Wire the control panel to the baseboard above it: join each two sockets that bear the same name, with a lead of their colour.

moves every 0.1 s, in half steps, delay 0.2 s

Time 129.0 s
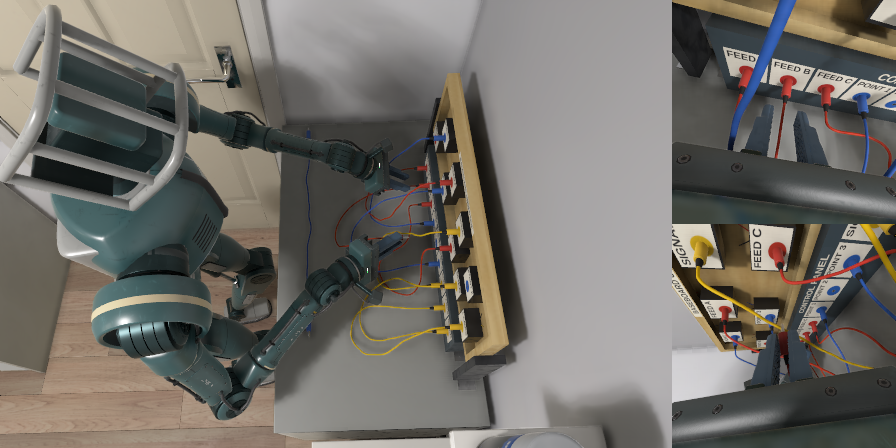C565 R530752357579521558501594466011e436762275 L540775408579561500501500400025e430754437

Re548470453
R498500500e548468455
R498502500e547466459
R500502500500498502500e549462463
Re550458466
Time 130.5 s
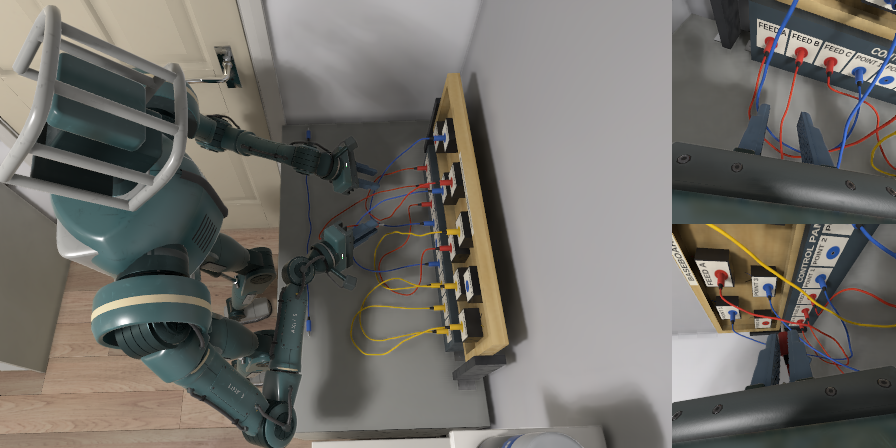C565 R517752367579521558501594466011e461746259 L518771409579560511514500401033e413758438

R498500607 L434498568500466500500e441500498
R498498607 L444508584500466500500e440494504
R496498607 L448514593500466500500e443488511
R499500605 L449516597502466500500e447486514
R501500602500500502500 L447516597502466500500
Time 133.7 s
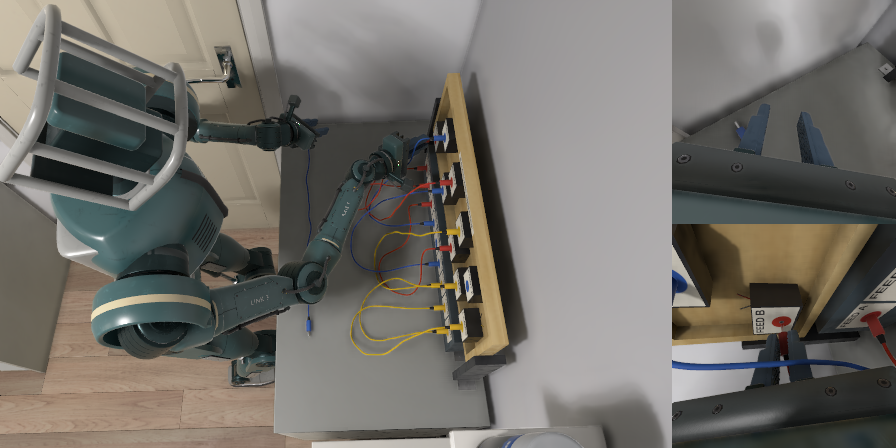C565 R553752424579521558501594466011e477733325 L484774455555560557572500431033e381754442

hold
hold
hold
R511500498
R517498497
R519498495
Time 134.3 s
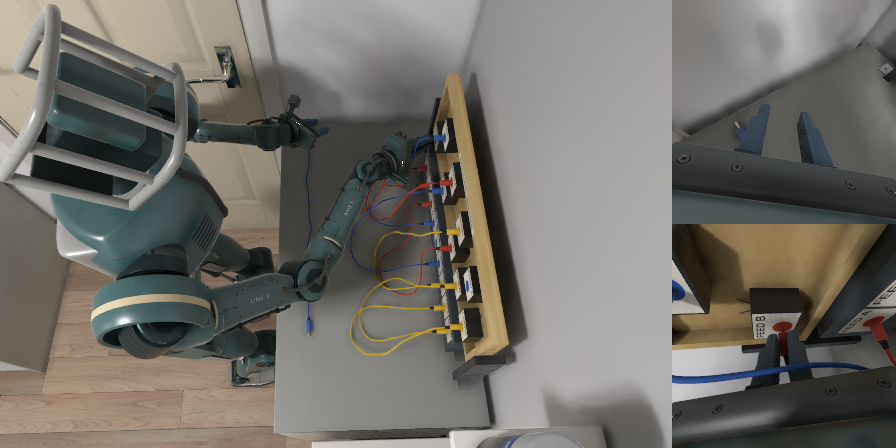C565 R554752424579521558501594466011e477732326 L484774455556560557572500431033e381754442

R519498493
R523498494
R522498491500504498500
R522498491
hold
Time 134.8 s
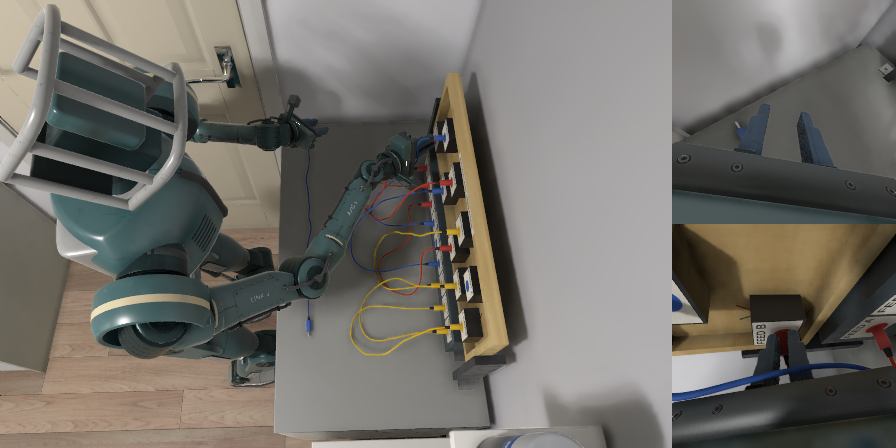C565 R557752424578521559501594466011e477730327 L484774455556560557572500431033e381754442

L502502500
hold
R513498492
R507498495
R503498496
R498498498
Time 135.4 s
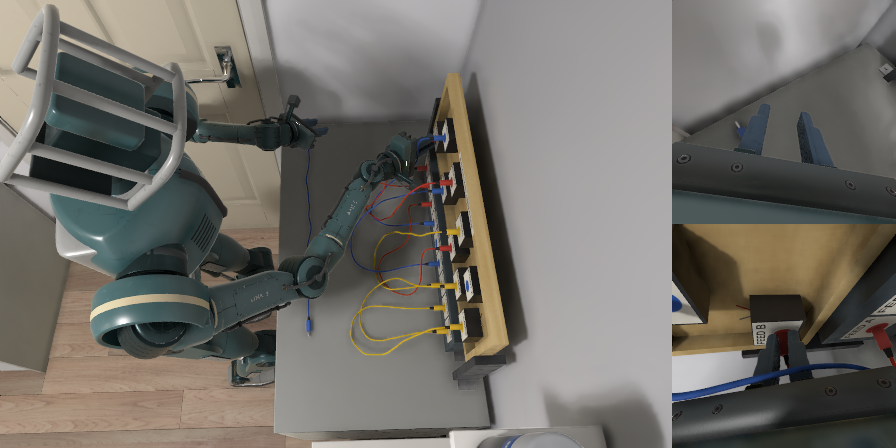C565 R557752424578521559501594466011e477730327 L484774455556560557572500431033e381754442

hold
hold
R498498498500502500514
hold
hold
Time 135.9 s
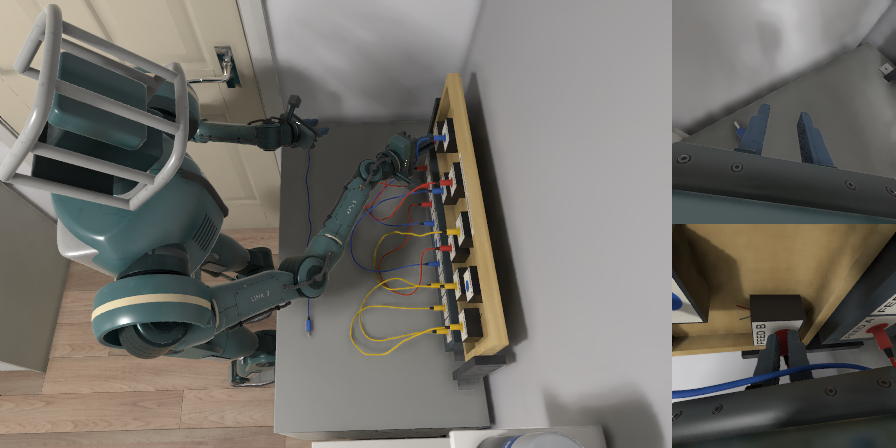C565 R557752424579520558501594466011e477731327 L484774455555560557572500431033e381753442

hold
hold
hold
R498502498
R483500493
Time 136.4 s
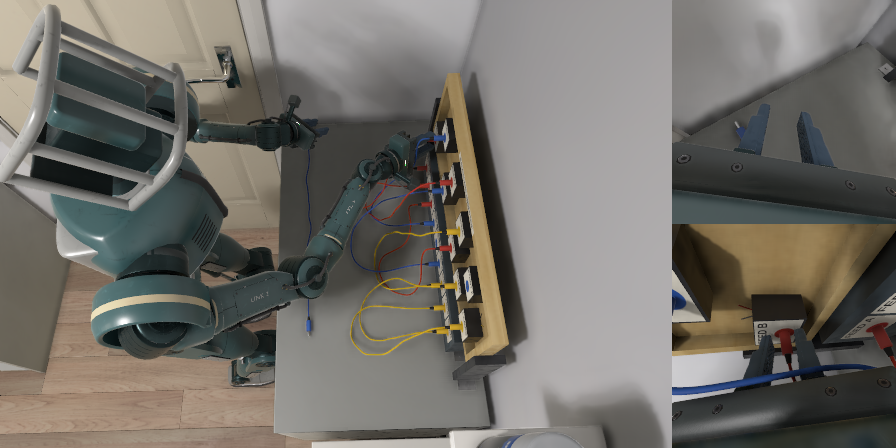C565 R556752424579520558500594466025e477731327 L484774455556560557572500431033e381753442

R463496488
R438496486
R417496486498500500508
R403496488496502501500
R397496487491504503500
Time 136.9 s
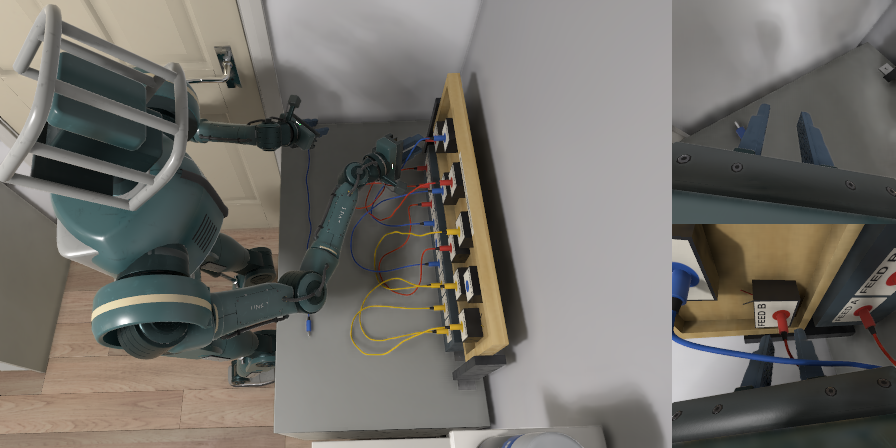C565 R546751421579521557500594466025e476736321 L484774455556560557572500431033e381753442

R397500483483508505500e480526489 L500500500500496500500
R403504476476512508500 L500500498500490500500
R420510456472514508500 L501500496500480500500
R438520435470514509500 L501500494500472500500
R461530415468516511500 L499500494500468500500
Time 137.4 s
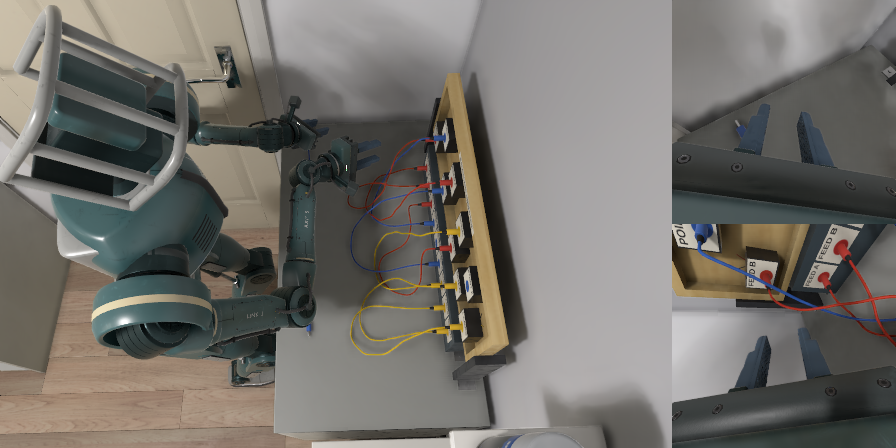C565 R517752414582534546492587451033e469746315 L484774455551560562577499437033e384756438

R474536400468518511500 L499500494500466500500
R479538395468516511500 L499500492500464500500
R481540395466516511500 L500500490500464500500
R481540393466518511500 L499498492500466500500
R481538392468518511500 L499500492500466500500e550512454
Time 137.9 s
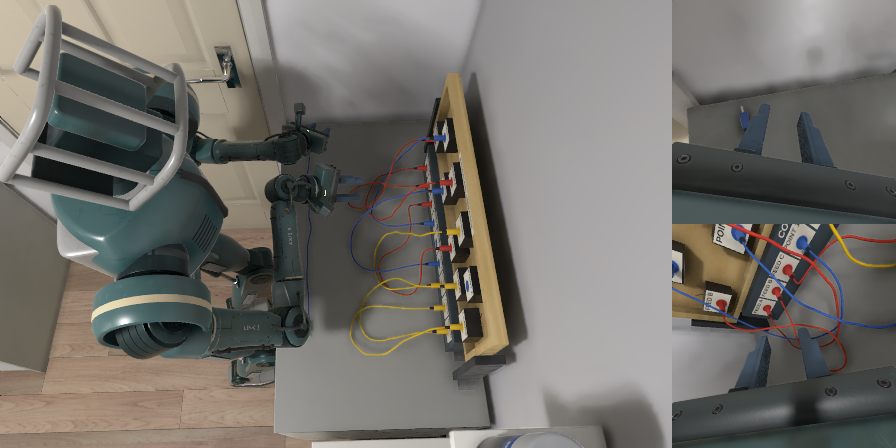C565 R509760391583551524477569432033e467750307 L484774453531560574592499462033e394762429

R480538391468516511500 L497500491500466500500e546510441
R479538393466516511500 L497500491500470500500e543508438
R481536397468518511500 L499500492500478500500e531504450
R483532406470516509500 L501500496500486500500e520500465
R487522429479512507500
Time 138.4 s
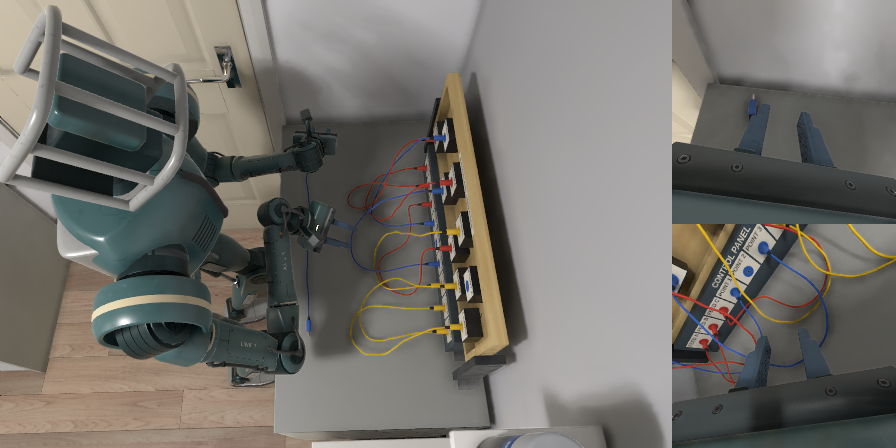C565 R503770362578562495460543419033e464753294 L483774450508561579600499491033e407765415

R491516454487508504500 L500498500500498500500
R495508479494504501500
R499502494 L500500500
hold
hold
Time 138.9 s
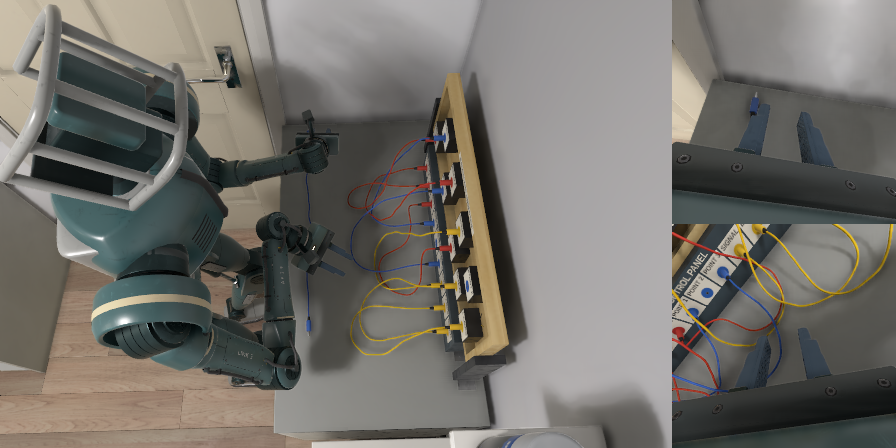C565 R501774348575563480452530418033e462754286 L483774450504561579600499495033e410765410

hold
hold
R502500500
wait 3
B496502497
B487508490
B476517481
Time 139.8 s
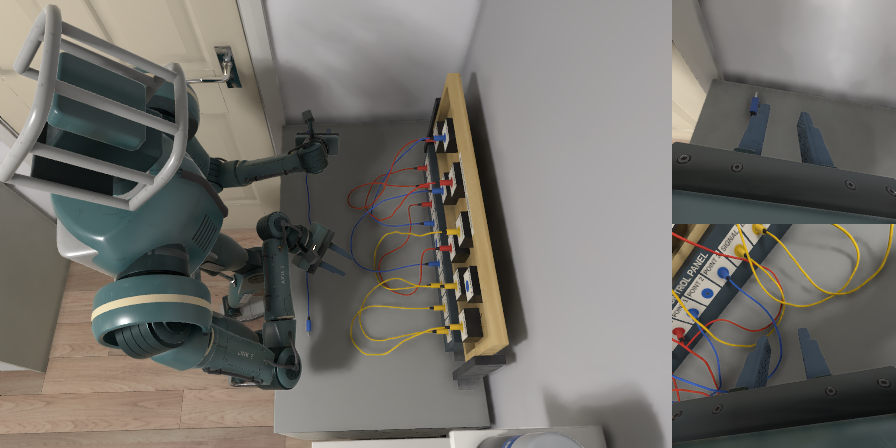C565 R501774348575563480452530418033e462754286 L483774450504561579600500495033e410765410

L496500501500500500500 B466525473
B460529468
B459529467
B464526470
R502500500 B473519478
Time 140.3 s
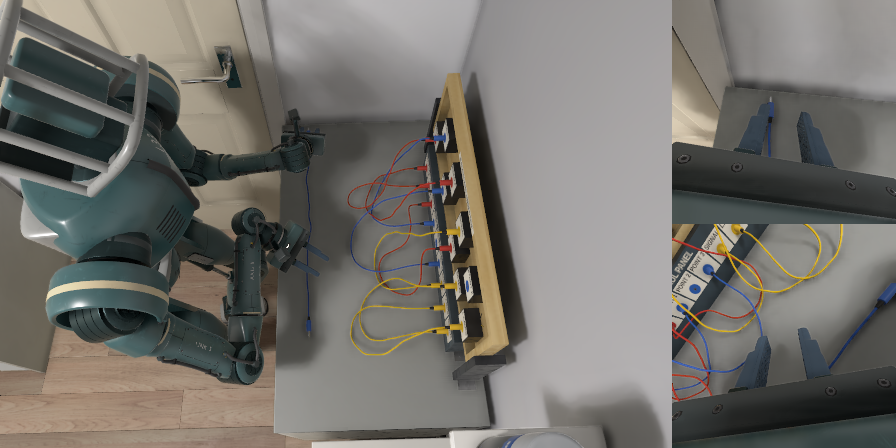C565 R483774348573563473445530422033e442754289 L474774451511560579599500486033e399765417

B486510488
hold
R504502498500500502500
hold
hold
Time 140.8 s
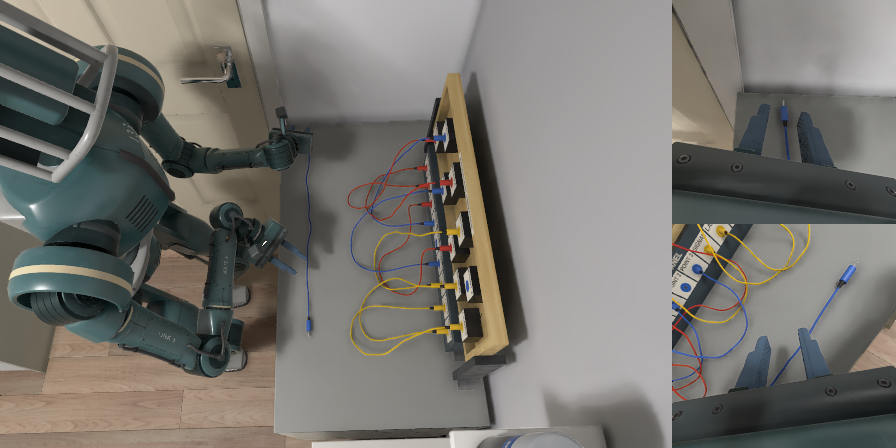C565 R472774349571563469440530426033e425754293 L469774452516560578598500481033e391765423

hold
hold
R500500500500500500508 L504520498500500500497e494500484
L508540496500500500497e491502468
L512548494e492502474
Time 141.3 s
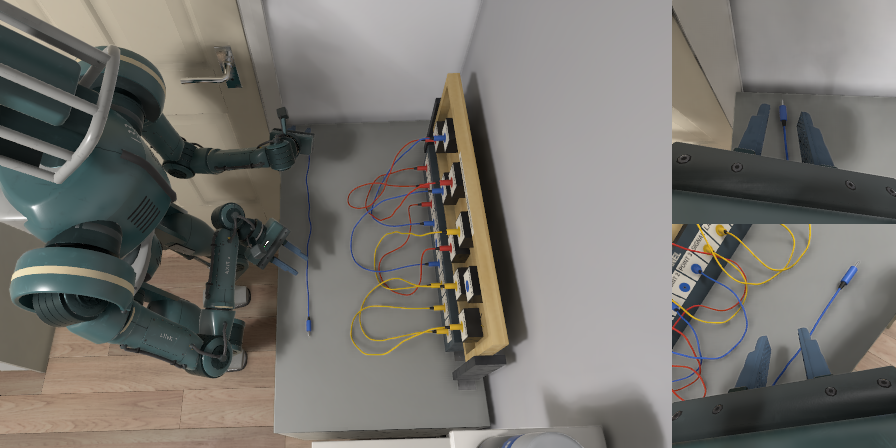C565 R472774349571564469440530425033e425754293 L470774452516560578598500481033e391765423

R500500498 L510542494
R500502490498502502500 L506526496
R498504476494504504500
R497508452488506506500e470514483
R495512430482510508500e440526481
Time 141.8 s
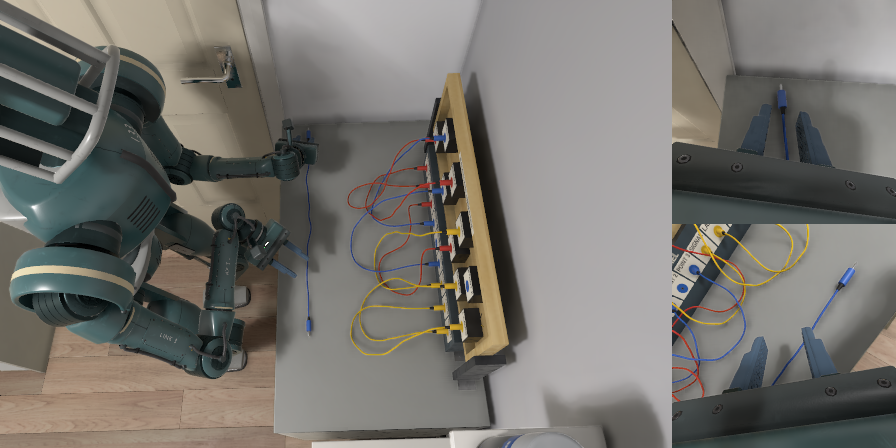C565 R472775347570564468439528426041e425754293 L472784451515560578598500481030e390766418

R493518416478512512500e430526481
R494518412476514512500e436520483
R493526430478512510500e450516491
R495532452482510508500e464514499
R498530476488506504500e476510508
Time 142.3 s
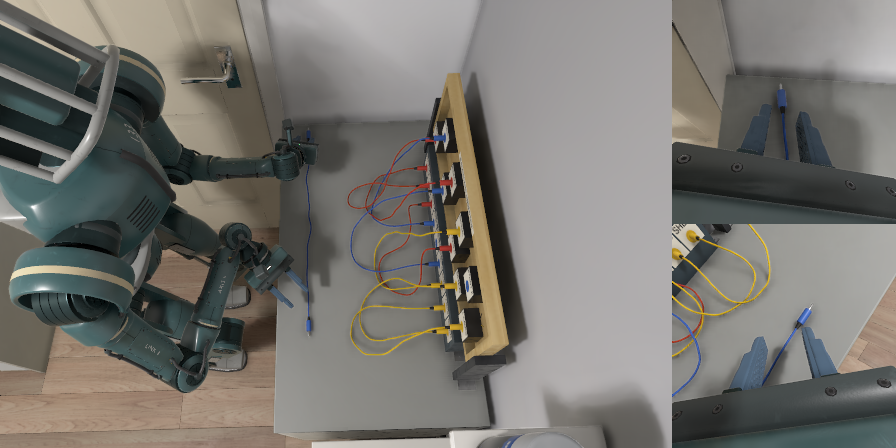C565 R471779327559562449430509429041e412759288 L472784451515560578598500481030e390765418

R500524494494504502500e484508512
R500514502e492504510
Re496502504
hold
R500500500
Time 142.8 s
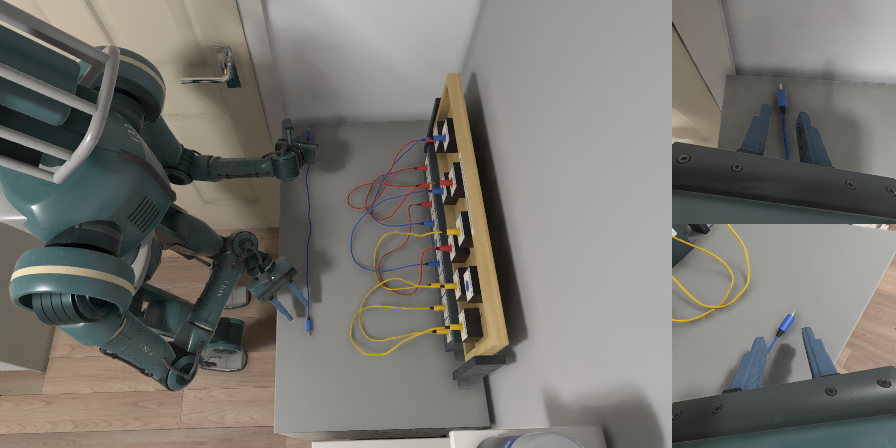C565 R470785323555560442427501432041e405761289 L472784451515560578598500481030e390766418

hold
hold
hold
L502500500
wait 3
R508504492 L502504510
R516508484e490502498 L504508522
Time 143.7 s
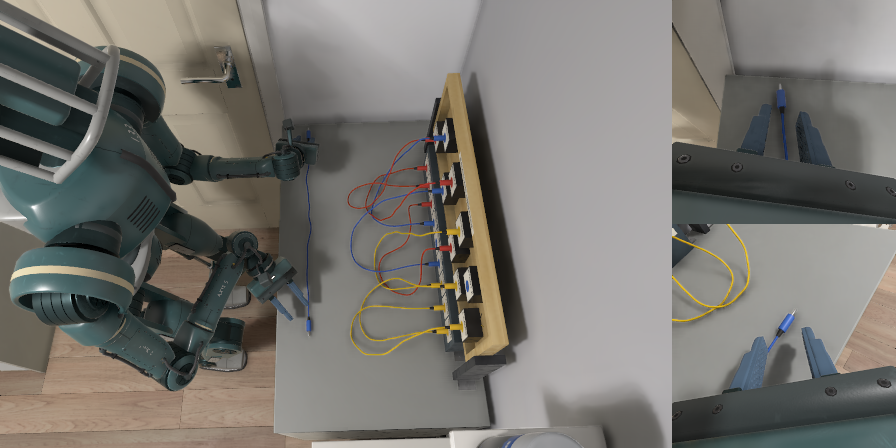C565 R470785323555560442427501432041e405762289 L472784451515560578598500481030e390766418

R526512472e478506502 L505514536
R531516467498500500500e474506504 L505520542
R522520474e482504500 L503524532
R512524486 L502524518
R506520492 L502518506
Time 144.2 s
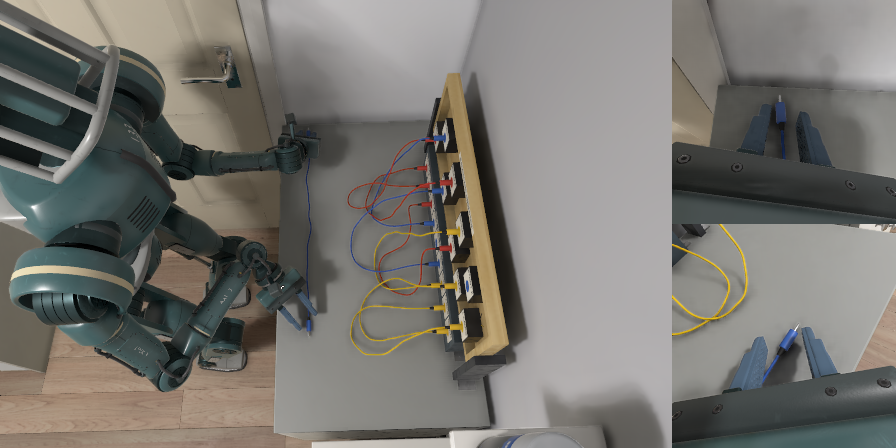C565 R476788317555560442427500432041e402762289 L473788459515560578598500481030e390766422

R502514496500500500460 L500512502500502500470
R500506504 L500506500
R502504510 L500504498
R504504512 L502502496
R502504508
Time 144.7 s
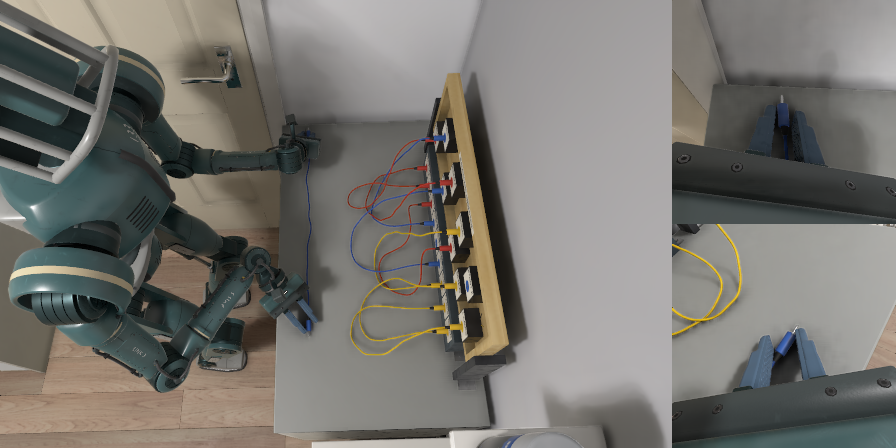C565 R477791316555559441427500432023e401762289 L473791460516560578598500480016e390766423

R500504504
hold
hold
R502498506502496502500 L506492488498504498500
R508490510502494502500 L514480474496508496500
R516472516500492500500 L523460454494514494500
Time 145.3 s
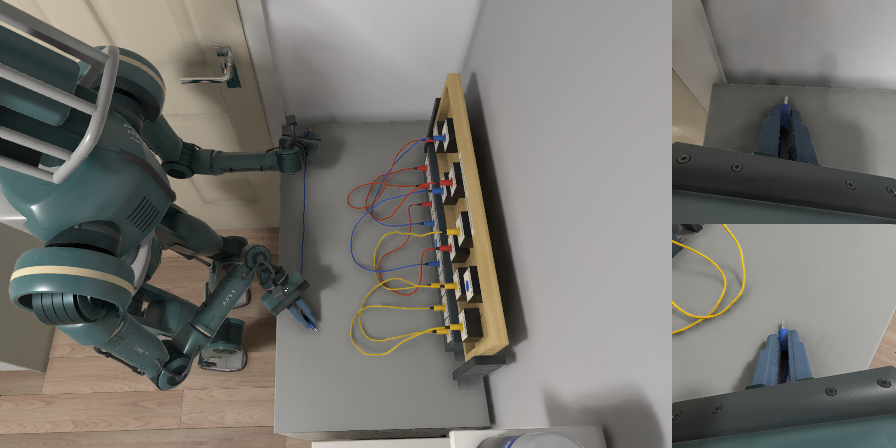C565 R477791317555559441427500432011e401763290 L473791460516560578598500480011e390766423

R522458524500490500500 L531444437492520494500
R527448530500486500500 L537438425490526492500
R533442533500484500500 L537442417488528492500
R539438529500482498500 L536454409488530490500
R544440521500482498500 L534468405488530490500e510498494
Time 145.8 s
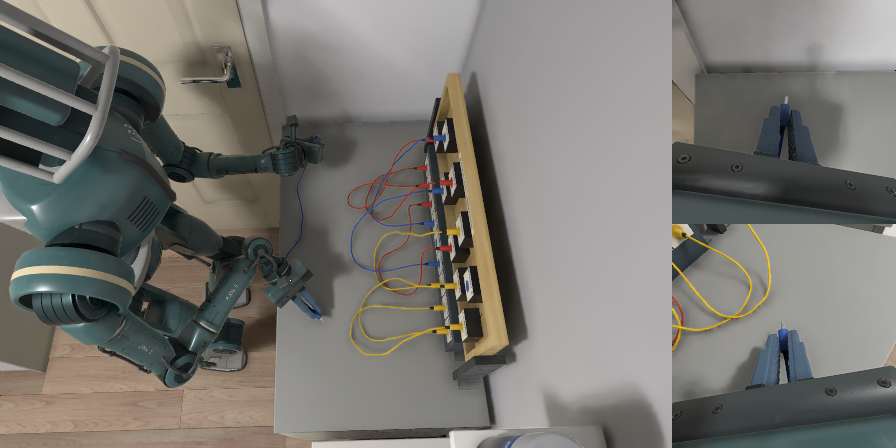C565 R482783322559560447433500426011e406762291 L480780446531564571594493465011e391766420

R548444513500480500500 L532484399488532490500e508498504
R552446507500480500500 L528496394486532490500e506500508
R556448499500480500500 L526502390486534488500e504500506
R560450493500480498500 L524504388486534488500e506500504
R560452491500478498500 L524506386486534490500e514498506
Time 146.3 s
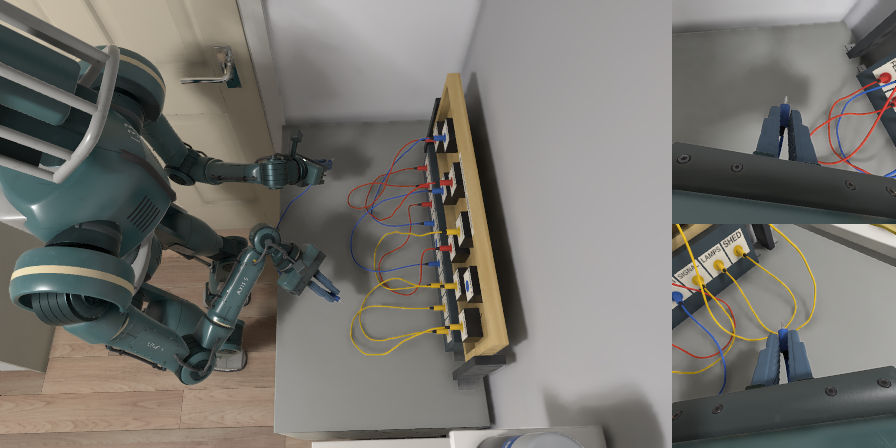C565 R494767327568560458447500415011e417758292 L489773419555567550579479442011e394765418

R560452489500478500500 L524506386486534490500e516498502
R560450489500478500500 L524504388486534490500e518496502
R560450489500480500500 L522504386484534490500e520496498
R560450489500480500500 L522504386484534488500e518496490
R560452489500478500500 L526504392486534488500e520496486
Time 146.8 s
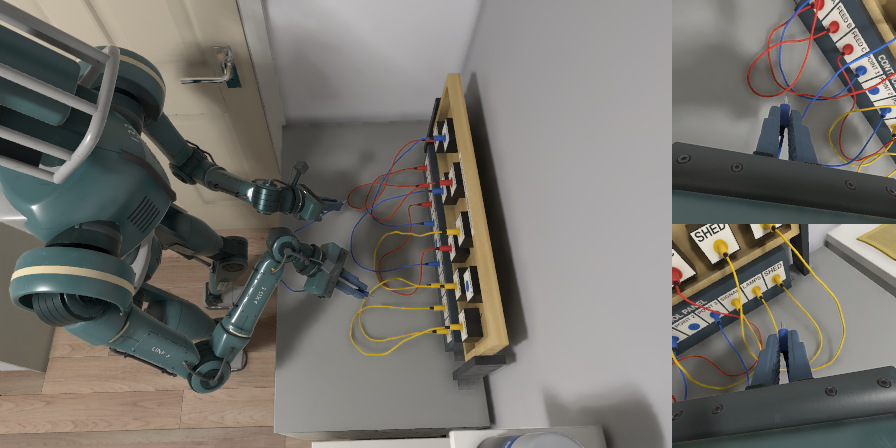C565 R511754325575560472465500406011e427751286 L496774389573564522554464424011e398764418

R560452489502478498500 L546502411486534490500e534492497
R560452491502478498500 L567502437486534490500e550486507
R560450491500480500500 L583504469490528492500
R560450491500480500500 L588506496492520494500
R556458491500482500500 L588508508494514494500
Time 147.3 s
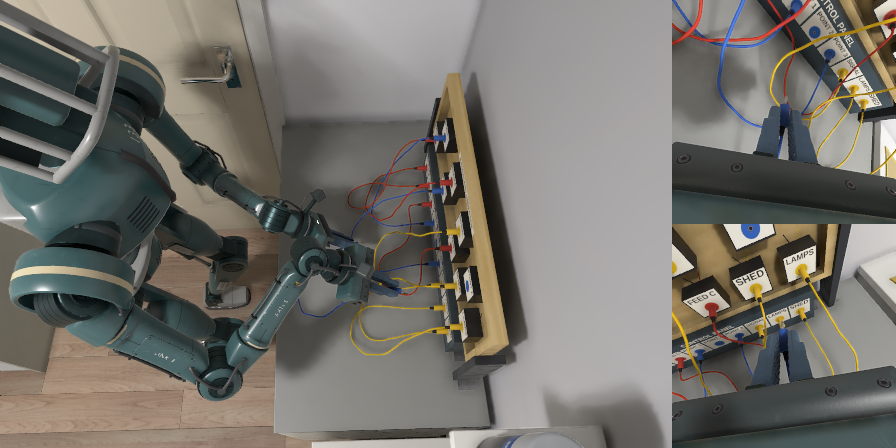C565 R527740322579560488484501401011e436742282 L506774363582557489524449417011e406762417

R554464493500484498500 L588508514496512494500
R550474495500488498500 L586508516496512496500
R548486499500490500500 L586508516494512498500
R540494501e518484516 L582508515496510496500
R534498501500498500500e514490518 L576508515496508496500
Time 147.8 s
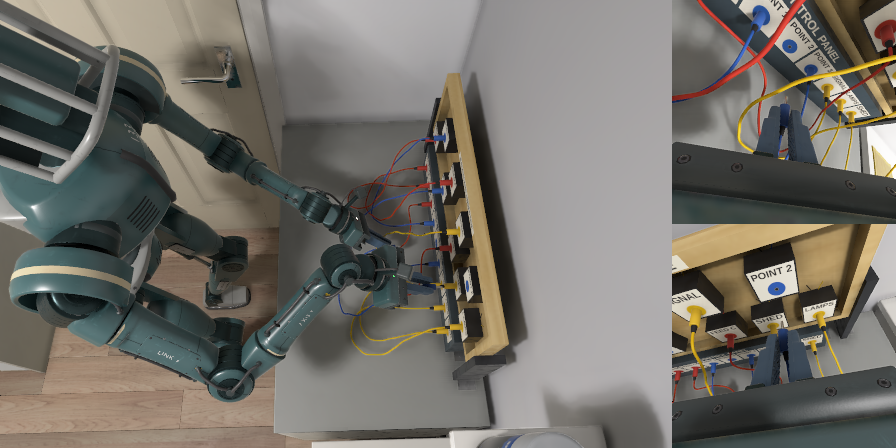C565 R543730320580560500500500400011e445732281 L530777363582552474509444418011e424755421

R524500500 L556506513496506498500
R514500500 L536502511498504498500
R504498500500498498500 L518500506
R500500500
hold
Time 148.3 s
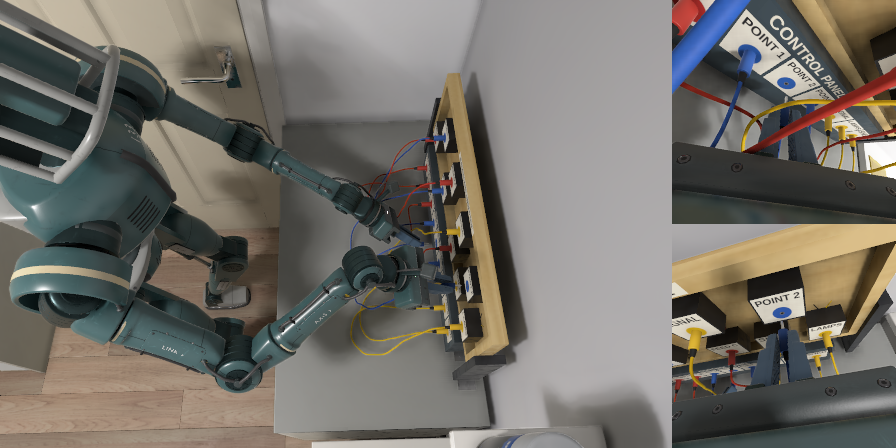C565 R551729320580560503503500400011e449729285 L546778365581548466501441419011e437745422

hold
hold
L500496504
L500492510
L500484518
L500480522
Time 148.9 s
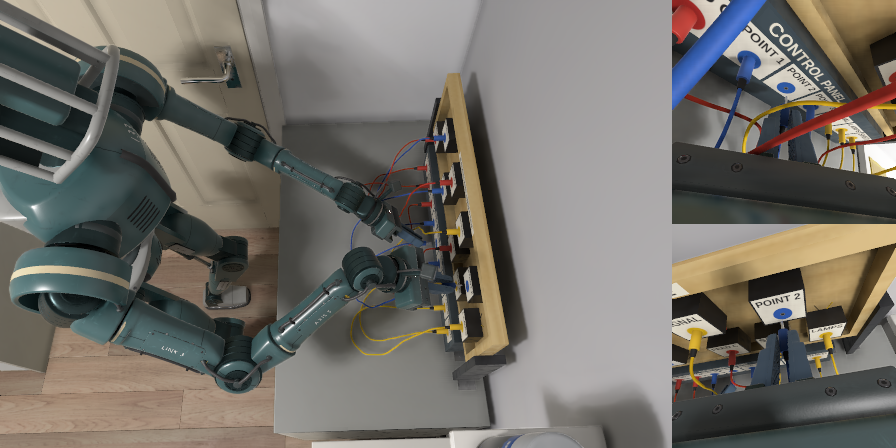C565 R551729320580560503504500400011e448729284 L547778366581548466501441419011e438744422

L504488514
L508500500
L504510488
L498516480
L494516482
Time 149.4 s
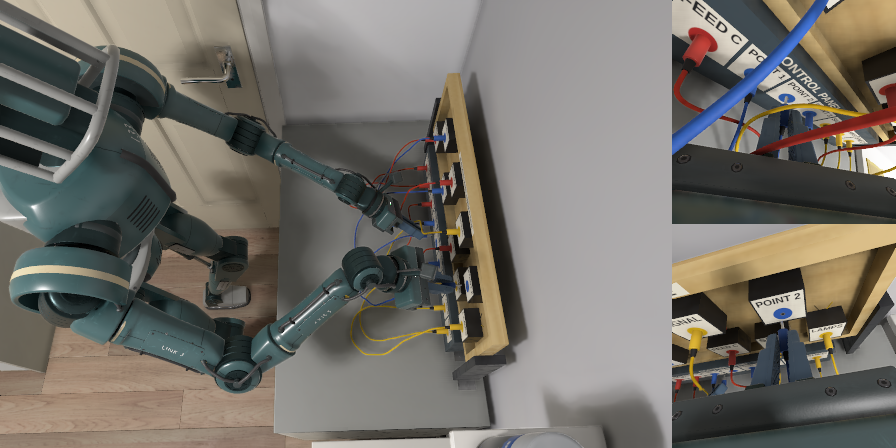C565 R551729320580560503504500400011e448729284 L548775370581548466501441419011e438744425

L494512490
L498506494
L500502498
hold
hold
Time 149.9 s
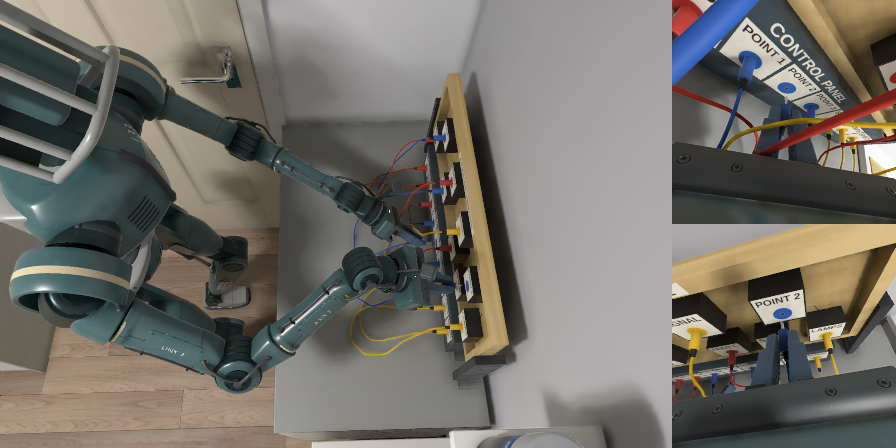C565 R551729320580560503504500400011e448729284 L547778366581548466501441419011e438744422

hold
R504500498500500502500 L506502502
R506500496498500504500 L510504502
R508500498 L512502500
R510500500500500500500 L510500500500500502500
R510500500 L510498500
R510498500 L510500500
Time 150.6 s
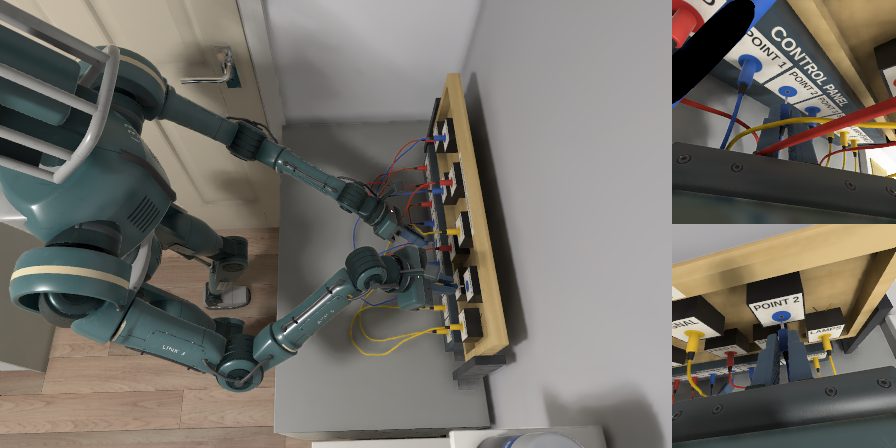C565 R552729319579561503504500400011e449728285 L549779366581548466501441419011e439743421

R510498500 L510500500
R510498500 L510498500
R508500500 L508498502
hold
hold
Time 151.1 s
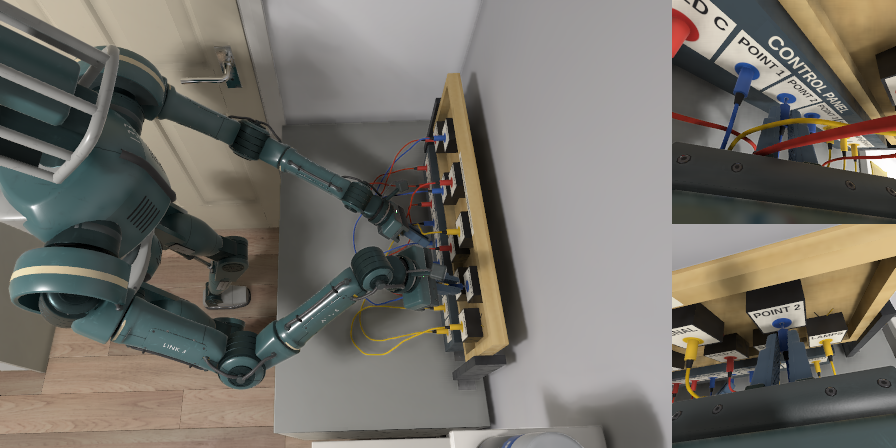C565 R554729319579561503504500400011e451726286 L551779366580549465501441419011e442740420

R510498500 L512498502
R518498500 L518498504
R522498500 L520496504
R522496500 L522496504
R526496500 L526496504
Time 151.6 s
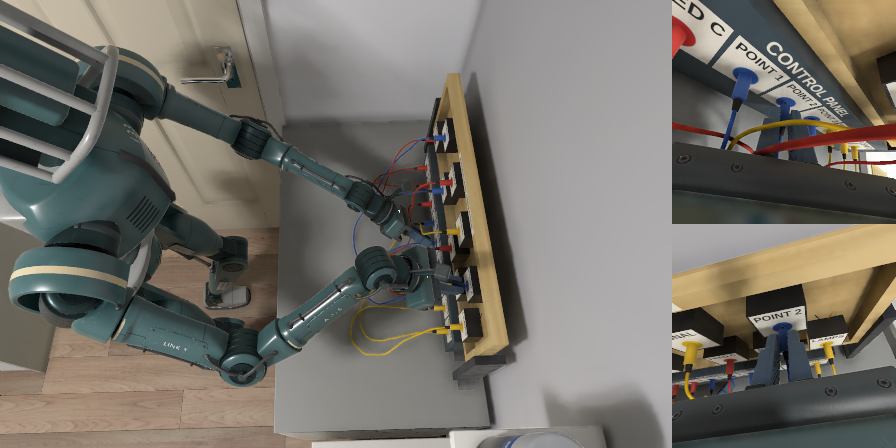C565 R556729319578562503504500400011e451725287 L553779366580550465501441419011e443739419

R528496500 L528494506
R530496501 L526494506500498496500
L524494506
hold
L522494506
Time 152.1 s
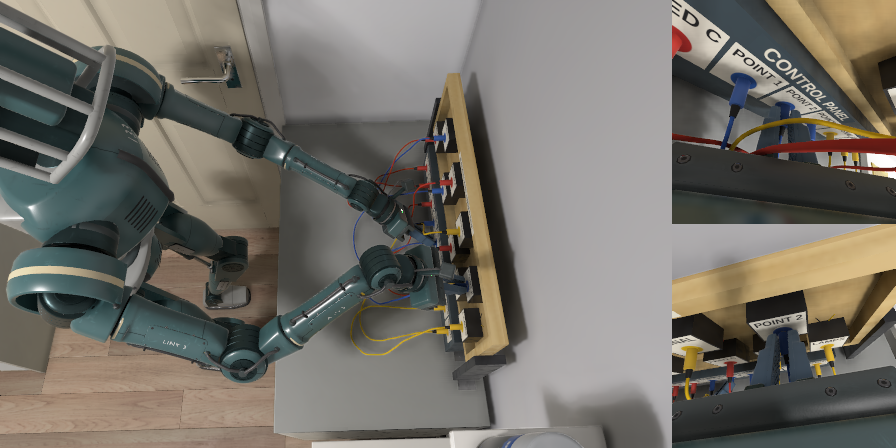C565 R557729319578563503503500400011e453723288 L554779366579551465502441419011e445736418

R514498500 L514496504
R504500500 L506496504
R500500500 L502498504e488514498
R496500500 L498500502
hold
hold
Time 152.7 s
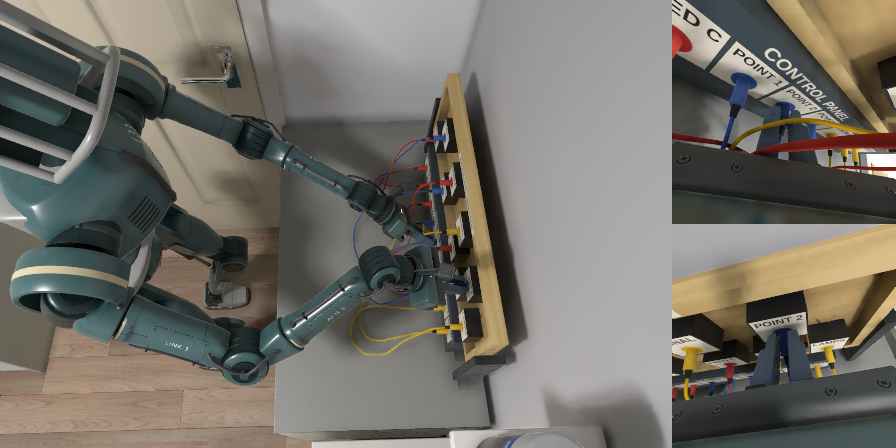C565 R557729319579561503504500400011e452725287 L554779366580549465501441419011e444738418

R496500502500500500510
R496500502500500500507
R498500500
hold
hold
